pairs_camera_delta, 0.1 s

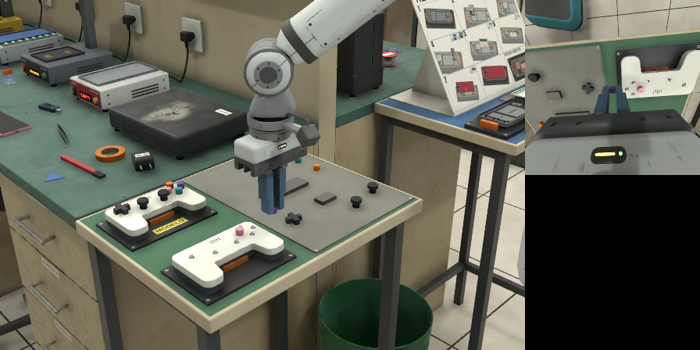R 16 45 1048, 3 89 45, -74 32 -59, 12. Camera 569, -3 -90 -44

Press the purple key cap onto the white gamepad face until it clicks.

position x=-30 y=+8 z=-5 rotation rx=+0.0 ry=-0.1 rz=+0.2 grip=-5
